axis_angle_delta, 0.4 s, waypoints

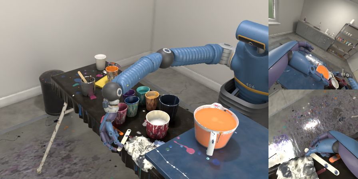R 1142 -45 7, -1 82 -57, 52 -48 -70, 5, tips 15 27 144, 18 60 143, 3 34 80, -9 31 71. L 686 412 514, 57 -72 -40, -77 -63 5, 116, tips 15 27 139, 23 -111 142, 6 -111 142, -11 -111 137. Camera 1629 626 809, -55 -65 -53, -78 63 3

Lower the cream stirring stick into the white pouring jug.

right position: 0.0 0.8 -0.6; rotation: -0.45 0.20 -0.87 0.1; gripper: 1.4; thumb: -0.1 -0.7 0.0; index: 0.0 0.4 0.0; middle: 0.0 0.0 0.0; ring: 0.0 0.0 -0.1
left position: 0.0 0.0 0.0; rotation: 0.67 -0.72 0.17 0.1
